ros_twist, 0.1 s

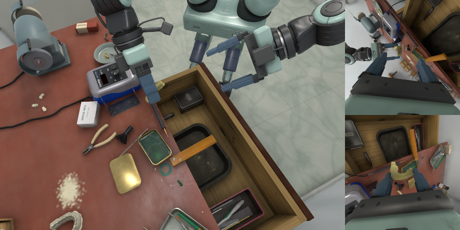R 570 -87 920, 37 41 -83, 61 57 55, 57. L 484 63 964, 35 -79 -50, 47 61 -64, 81. Camera 803 75 1343, -40 -19 -90, -34 94 -4

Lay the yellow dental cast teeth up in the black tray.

right_twist: {linear: {x: -0.021, y: 0.015, z: 0.032}, angular: {x: 0.60, y: 0.07, z: -0.04}}
right_gripper: {position: 0.054}
left_twist: {linear: {x: 0.032, y: -0.032, z: -0.011}, angular: {x: -0.63, y: -0.37, z: -0.19}}
left_gripper: {position: 0.081}
